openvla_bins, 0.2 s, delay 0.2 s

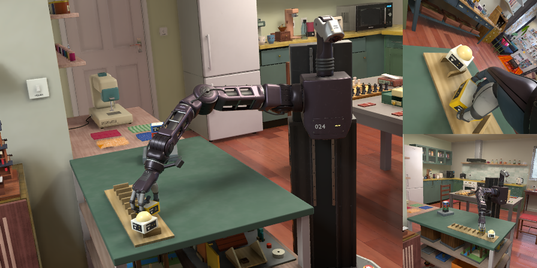R -162 231 1535, 8 96 27, -63 26 -73, 30, tips 9 7 105, 18 72 106, 5 28 69, -11 72 102, -17 32 45. Base. Camera 667, -8 -96 -27

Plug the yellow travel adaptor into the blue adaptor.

125 111 130 129 135 130 48 128 128 128 128 128 128 128 128 128 128 128 128 128 128 128 128 128 128
